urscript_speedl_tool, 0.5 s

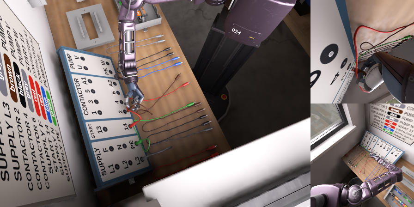R -72 873 285, -29 -3 -96, 74 62 -24, 1, tips 15 29 92, 15 49 92, 5 37 53, -9 36 47, -18 35 43. Base. Camera 958, 4 94 34, 100 -4 0

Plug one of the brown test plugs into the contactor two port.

speedl(in_tool([0.009, 0.000, 0.006, 0.00, -0.01, 0.01]), a=5)
rq_move(255)
set_thumb([0.000, 0.000, 0.000])
set_index([0.000, 0.000, 0.000])
set_middle([0.000, 0.000, 0.000])
set_ring([0.000, 0.000, 0.000])
set_little([0.000, 0.000, 0.000])
set_base([0.000, 0.000, 0.000])
